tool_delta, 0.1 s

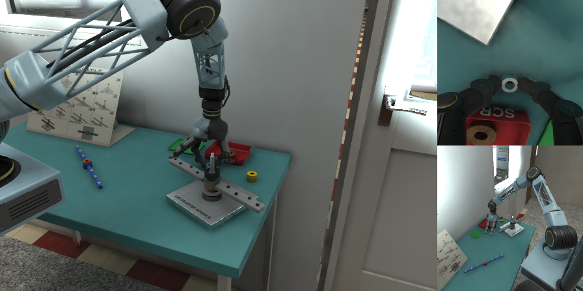R -26 644 1148, -5 100 1, -96 -5 26, 20, tips 0 -24 176, 30 125 157, 0 20 178, -30 125 157. Camera 669, 0 45 89, 100 -1 0

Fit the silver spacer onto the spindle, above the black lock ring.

R500501500500500500483t500511496i500493506m500484493r500493506
